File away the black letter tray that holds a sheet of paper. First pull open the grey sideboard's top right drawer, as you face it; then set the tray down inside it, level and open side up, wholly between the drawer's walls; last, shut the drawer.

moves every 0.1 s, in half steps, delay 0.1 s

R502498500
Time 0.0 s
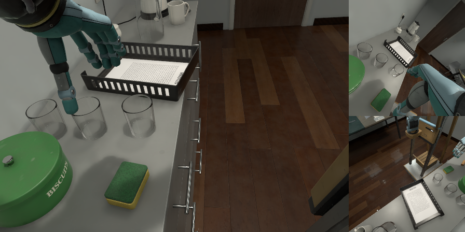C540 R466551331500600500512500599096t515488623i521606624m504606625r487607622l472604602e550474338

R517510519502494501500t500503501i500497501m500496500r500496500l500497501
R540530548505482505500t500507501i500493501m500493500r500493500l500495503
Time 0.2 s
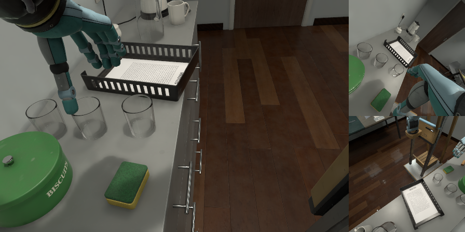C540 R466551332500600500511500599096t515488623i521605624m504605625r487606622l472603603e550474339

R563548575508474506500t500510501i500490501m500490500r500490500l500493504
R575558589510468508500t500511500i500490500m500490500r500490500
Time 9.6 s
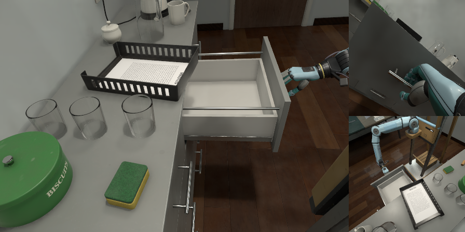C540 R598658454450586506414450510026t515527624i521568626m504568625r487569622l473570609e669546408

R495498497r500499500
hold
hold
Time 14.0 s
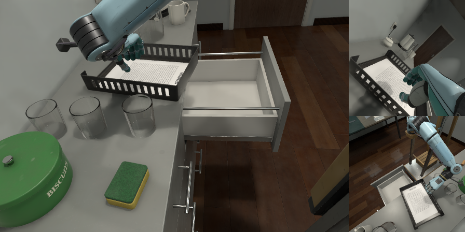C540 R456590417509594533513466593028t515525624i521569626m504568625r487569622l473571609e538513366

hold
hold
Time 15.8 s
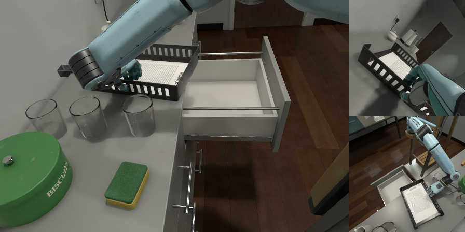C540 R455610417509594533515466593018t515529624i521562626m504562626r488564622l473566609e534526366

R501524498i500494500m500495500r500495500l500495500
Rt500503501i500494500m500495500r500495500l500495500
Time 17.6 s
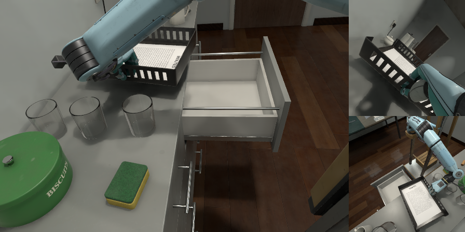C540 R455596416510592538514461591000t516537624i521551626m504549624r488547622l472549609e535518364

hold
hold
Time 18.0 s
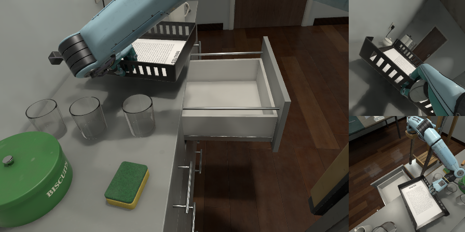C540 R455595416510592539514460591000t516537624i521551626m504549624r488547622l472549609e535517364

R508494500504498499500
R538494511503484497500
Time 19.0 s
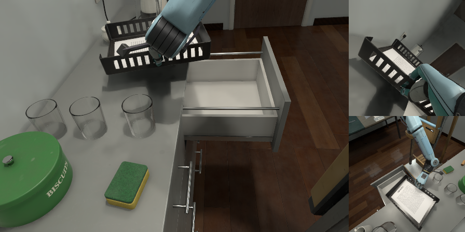C540 R486595428494592538469462587000t516537625i522550626m505550624r487548622l472549609e566488380

R612494537497452497500
R612496539497452497500
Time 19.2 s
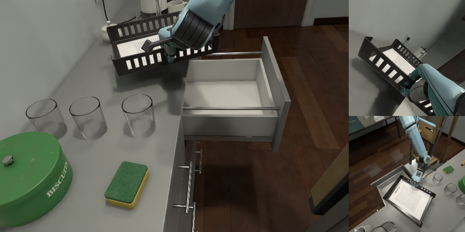C540 R495595431490593536457463582000t516536625i522550626m505550624r487548622l472549609e576484384

R612496537497452497500
R612496537499452496500e643484548
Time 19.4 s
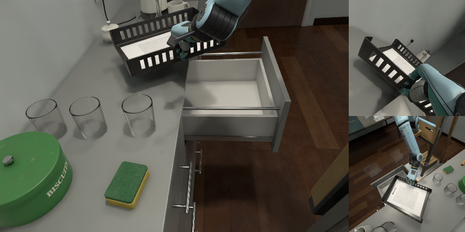C540 R504595434487593533445465576000t516537625i522550626m505550624r487548622l472549609e586480387

R610494537500452498500t499524490i498489495m500499499r501497498l502499499e656496551
R611494541500452498500e667510550
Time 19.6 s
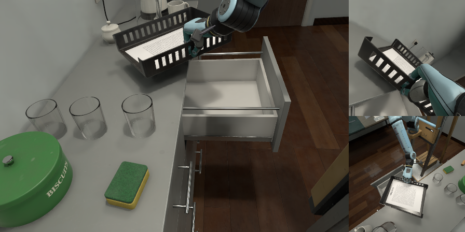C540 R513595437484594530435467568000t516537625i522551625m505550624r487548622l472549609e598479391

R609494542500452500500e676524548
R609494542498450499500e688542545
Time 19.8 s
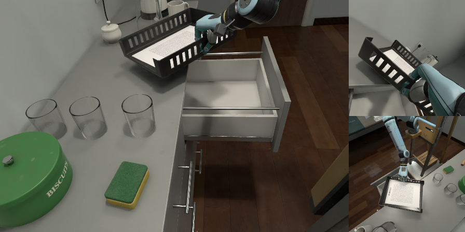C540 R522595440481594527425468559000t515537624i521551625m505550624r487548622l473550609e612480394

R609494542498450500500e700562542
R609494543498452500500e711588537
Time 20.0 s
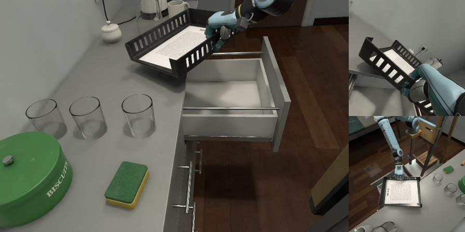C540 R531595443478595522417470548000t515537624i521551625m505550624r487548622l473550609e627484398

R609494543500452500500
R608494546500454500500
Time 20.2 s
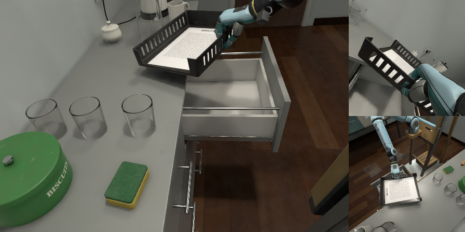C540 R540595446476596518411471536000t515537624i521551625m505550624r487548622l473550609e643491400

R606494546500458498500l500499500
R602498545497462497500
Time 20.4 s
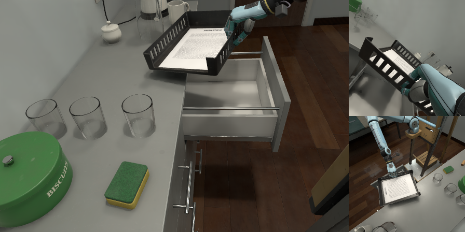C540 R549595450476596514407473524000t515537624i521551625m505550624r487548622l473550609e659501401

R597504542497468495500
R592510539496470493500
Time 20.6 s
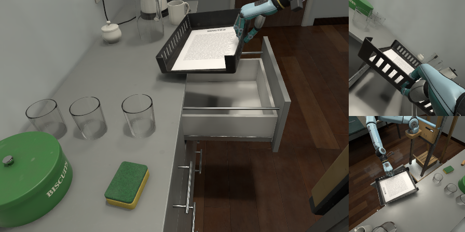C540 R557596453477597511404476515000t515537624i521551625m505550624r487548622l472550610e668511401

R589512538496474493500l502497499
R587512537496474491500
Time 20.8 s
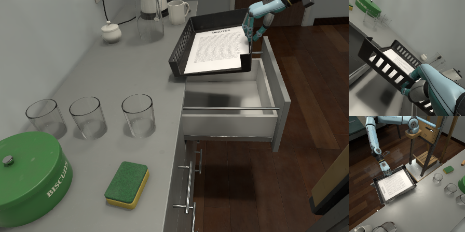C540 R565597456479598508403479507000t515537624i521551625m505550624r487548622l472550610e674517401

R582512532496476491500
R559508521499482494500
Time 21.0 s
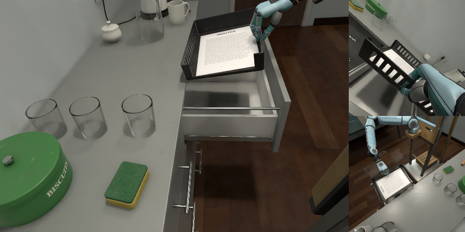C540 R572599459482598505402482501000t515537624i521551625m505550624r487548622l473549609e676522401

R531502511500490498500e513532501
Re508520500
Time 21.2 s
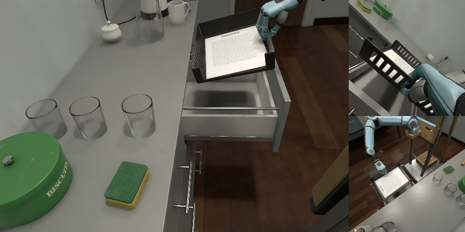C540 R576600460484599504401484497000t515537624i521551625m505550624r487548622l473550609e677524400

hold
hold
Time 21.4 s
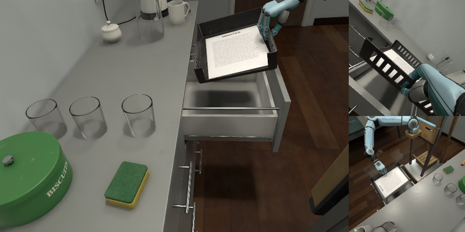C540 R576600461484599504401484496000t515537624i521551625m505550624r487548622l473549609e678525401

R500496498499500504500
hold
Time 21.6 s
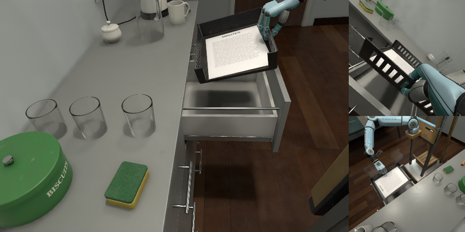C540 R576599461484599504401484496000t515537624i521551625m505550624r487548622l473549609e678525401

hold
hold
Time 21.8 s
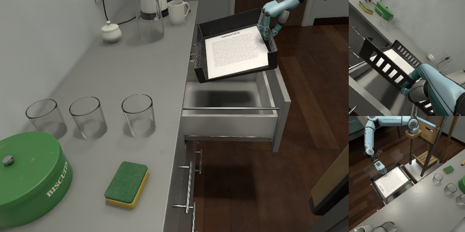C540 R576600461483599503401483496000t515537624i521551625m505550624r487548622l473549609e678526401

hold
R497496497
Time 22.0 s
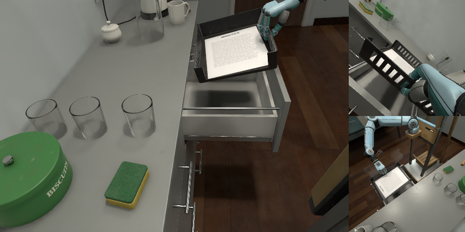C540 R576600461483598503402483496000t515537624i521551625m505550624r487548622l473549609e678526401

R495496497501500504500
R493496496
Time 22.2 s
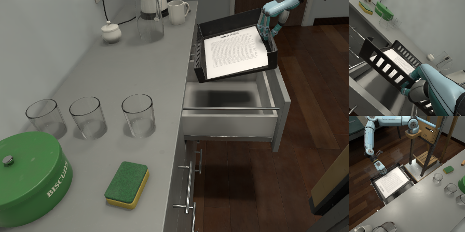C540 R576600461483598503402483497000t515537624i521551625m505550624r487548622l473549609e678526401

hold
hold
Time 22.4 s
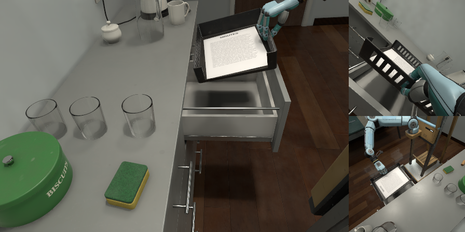C540 R576600461482598503402483496000t515537624i521551625m505550624r487548622l473549609e678526401

hold
hold
R498532499499500496500
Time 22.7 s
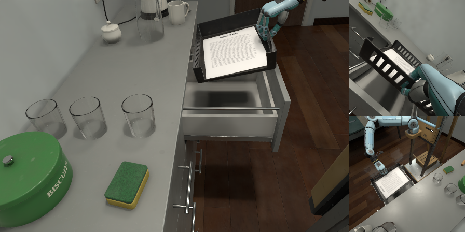C540 R575600460482598503402482496000t515537624i521551625m505550624r487548622l473549609e678526401

R498568499495502489500i499489496m500499500l500498499
R494600499494502483500
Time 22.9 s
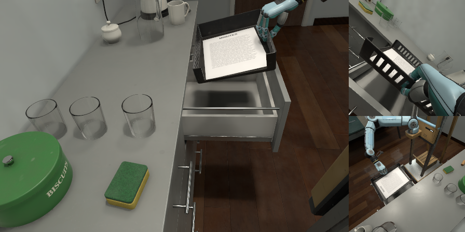C540 R575604460485599502401485497000t515537624i522552626m505550624r487548622l473549609e676527402

R488604501494502483500
R476600502497500486500
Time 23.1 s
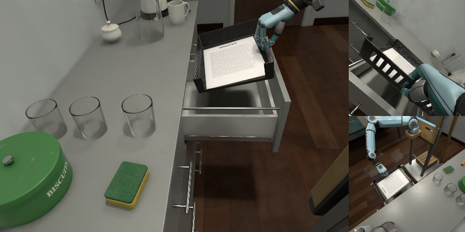C540 R575614461491600500400491498000t515537624i523551626m505550624r487548622l472549609e671529405

R462594503499500488500
R448590504500500492500
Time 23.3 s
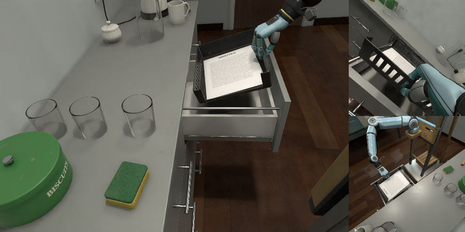C540 R573622461495600499400495498000t515537624i523551626m505550624r487548622l472549609e666532408

R441588504501500494500
R439586504501500496500
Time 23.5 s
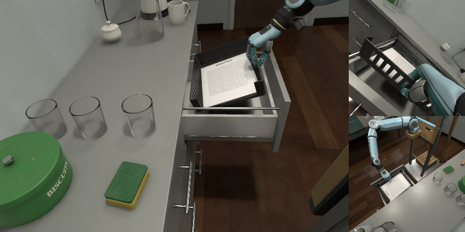C540 R568630462498600498400498498000t515537624i523551626m505550624r487548622l472549609e660535411

R441584504501500496500
R451574504501500496500
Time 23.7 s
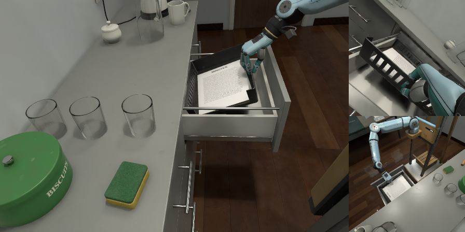C540 R563637462500600498400500498000t515537624i523551626m505550624r487548622l472549609e654539413

R464564505501500496500t499523491m500498499r501496498l502498499
R480556501502500493500
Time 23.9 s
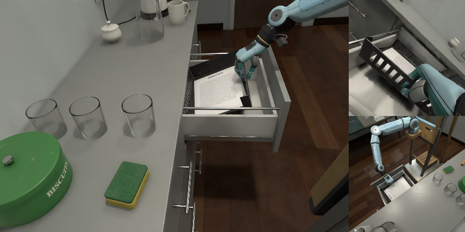C540 R560644462502600498400502498000t515537624i523551626m505550624r487548622l472549609e649543415

R487554499502500491500
R491556498503500485500e453516509
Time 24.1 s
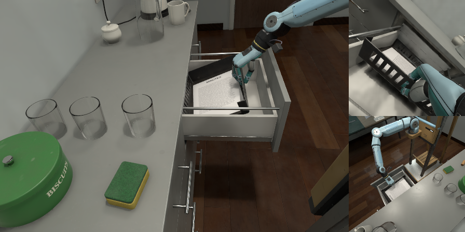C540 R559648463505600498400505498000t515537625i523551626m505550624r488548621l473549609e645545416

R494560499504500481500e439516513
R494562499505498478500e431512513
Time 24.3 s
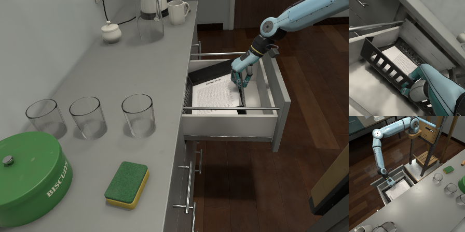C540 R558654463510600499401510498000t515538624i523552626m505550624r488548621l474548608e641546417

R496564499505498478500t499521491i497487495l499501500e431514511
R495562497504498481500e434522510
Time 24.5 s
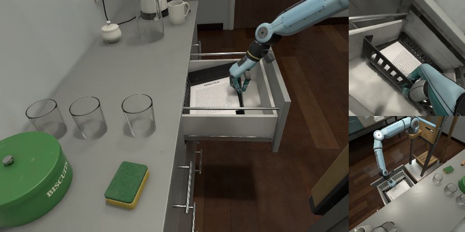C540 R558659463516599500401516497000t515538624i522552626m505550624r488547621l474547608e635547418

R498558499502498483500e442524506
R497552497503498485500e453526503
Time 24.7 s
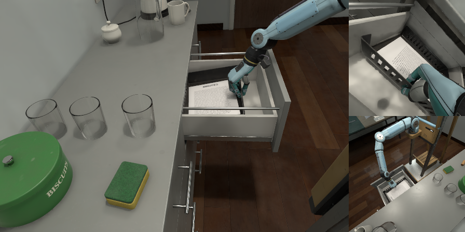C540 R558665463521598500402521497000t515538624i521552626m505550624r488547621l473549608e631549418

R498542499502500489500e460526504
R498528499502500493500e472518503
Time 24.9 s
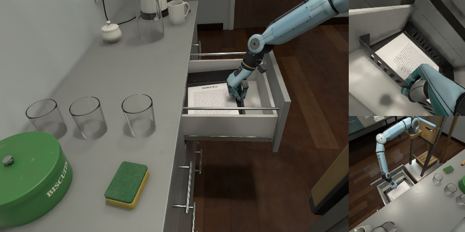C540 R558669463525597501403525497000t514537624i521552626m505550624r488547621l473549608e627552418

R500518498501500494500t500517493i499490496r500499499e482510500
R501506498t500506498i500497499m500499500r500499500e490504500
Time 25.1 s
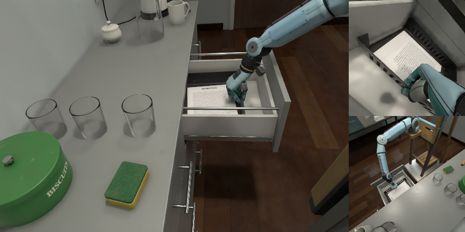C540 R558671463526597501403526497000t514537624i521552626m505550624r488547621l473549608e626553418

Rt500501500i500501500m500501500r500501500e496498499
Rt500499500l500501500
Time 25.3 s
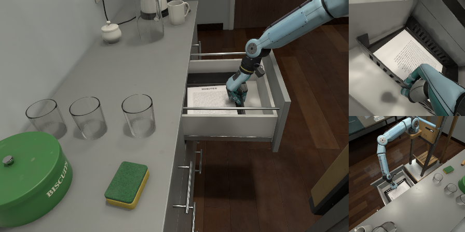C540 R558671463527596501404527497001t515536625i521553626m505551625r488547621l473549608e626553418

Rm500501500r500501500l500502500
Ri500501500m500501500r500501500l500502500
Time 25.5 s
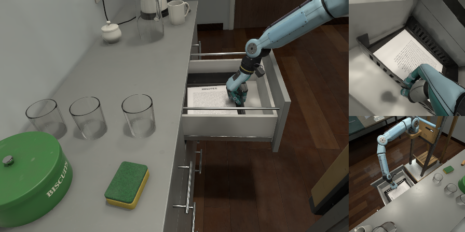C540 R558671463527596501404527497003t515535625i521554626m505552625r488548621l473550608e626553418

Rt500498500i500502500m500503500r500503500l500504500
Rt500494499i500510500m500507500r500508500l499508500
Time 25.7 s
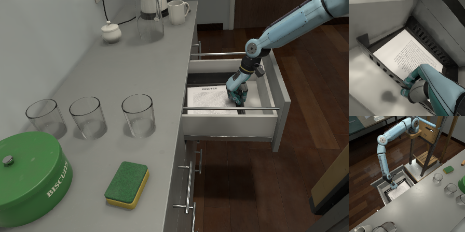C540 R558671463527596501404527497004t515534625i521555626m505553625r488549621l473551608e625553418

Rt500491499i500515500m500511500r500512500l499511501
Rt500493500i500510499m500510501r500509500l500513501
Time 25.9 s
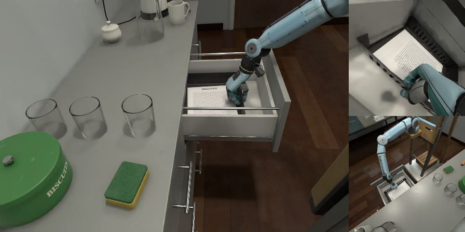C540 R558671463527596501404527497016t515530624i521563626m505559624r488556621l472558609e625553418

Rt500497500i500503499r500509500
Rt500501500r500507501l501506500
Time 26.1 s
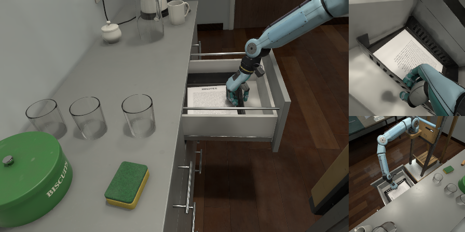C540 R558671463527596501404527497024t514526624i521566626m505564625r488561621l472565609e625553418

hold
Rm499501500l500501500
